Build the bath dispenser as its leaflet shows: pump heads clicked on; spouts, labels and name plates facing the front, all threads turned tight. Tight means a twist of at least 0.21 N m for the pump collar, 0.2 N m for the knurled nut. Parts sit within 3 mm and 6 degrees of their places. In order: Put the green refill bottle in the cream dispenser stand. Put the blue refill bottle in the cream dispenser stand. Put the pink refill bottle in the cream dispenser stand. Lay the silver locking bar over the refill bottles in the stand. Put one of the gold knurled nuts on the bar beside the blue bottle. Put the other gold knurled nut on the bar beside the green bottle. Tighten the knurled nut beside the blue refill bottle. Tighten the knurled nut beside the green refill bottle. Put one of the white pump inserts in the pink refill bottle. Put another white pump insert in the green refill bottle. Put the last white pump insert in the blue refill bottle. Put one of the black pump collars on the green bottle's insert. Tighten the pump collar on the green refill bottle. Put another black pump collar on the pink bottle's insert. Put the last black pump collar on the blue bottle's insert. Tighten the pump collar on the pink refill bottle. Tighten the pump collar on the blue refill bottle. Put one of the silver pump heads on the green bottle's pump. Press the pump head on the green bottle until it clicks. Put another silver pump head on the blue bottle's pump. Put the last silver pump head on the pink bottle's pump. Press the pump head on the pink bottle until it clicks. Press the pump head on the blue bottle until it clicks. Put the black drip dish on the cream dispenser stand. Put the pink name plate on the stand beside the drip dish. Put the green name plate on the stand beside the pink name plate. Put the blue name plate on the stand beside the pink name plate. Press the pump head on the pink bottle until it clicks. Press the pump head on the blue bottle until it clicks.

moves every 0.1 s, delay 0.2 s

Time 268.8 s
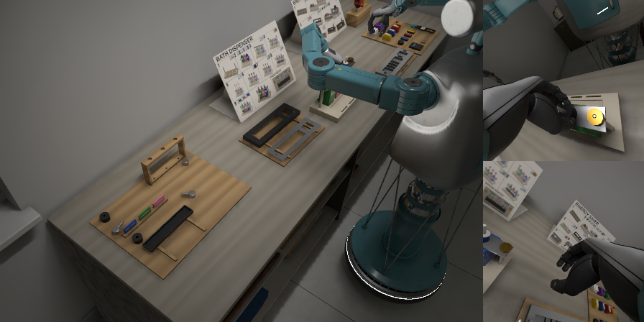C546 R653723674500600500436501576028t515525624i524568626m507568625e739670636 L596744616501600500400501492024t516474624i525435626m506434626e568694548

L500500500500487500500t500501500i500499500
L500500500500475501500t500501500i500498500m500498500e485496477
L499500499500462501500t500502500i500498500m500498500
L500500499500451500500t500504500i500495500m500495500
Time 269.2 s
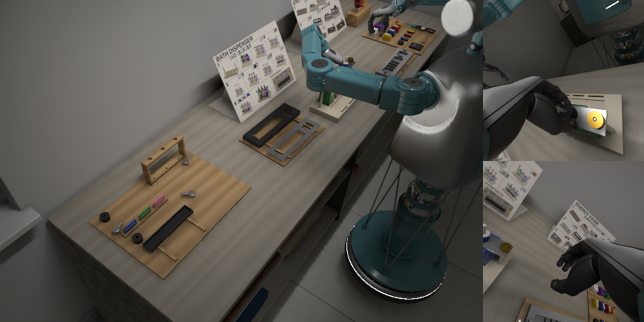C546 R653723674500600500436501576028t515525624i524568626m507568625e739670636 L596744617500600500402500479028t516476625i525433626m506432626e567695546

L500500500501450500500i499495499m500496499e484487465
L501500500501455500500t500501500i499497499m500498499
L501499500500458499500
L501500499500460499500i500501500
